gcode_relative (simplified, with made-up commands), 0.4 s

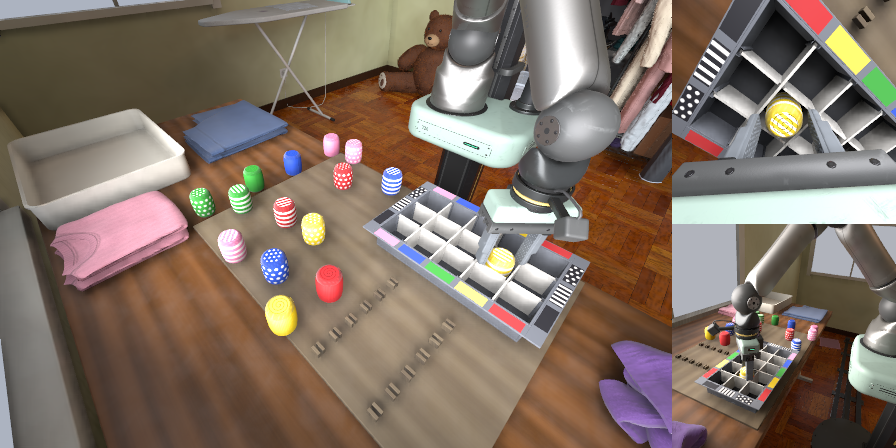R 442 335 69, 0 0 -100, 71 -71 0, 55. Camera 862 387 450, -49 -53 -69, -73 69 -1

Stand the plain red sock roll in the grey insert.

G91 G1 X19.1 Y-13.8 Z40.9
